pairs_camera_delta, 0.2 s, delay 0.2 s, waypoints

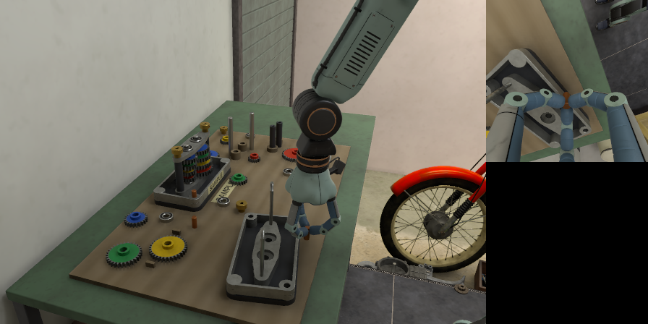R 128 141 851, 0 89 45, 25 44 -86, 6, tips 0 -12 132, 9 5 132, -9 5 132. Base. Camera 1353, -1 -89 -45

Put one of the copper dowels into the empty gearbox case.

position x=-41 y=+42 z=-77 rotation rx=-0.1 ry=+2.4 rz=+0.8 grip=-6 thumb thumb_x=+0 thumb_y=+8 thumb_z=-6 index index_x=-12 index_y=-7 index_z=-10 middle middle_x=+12 middle_y=-7 middle_z=-10
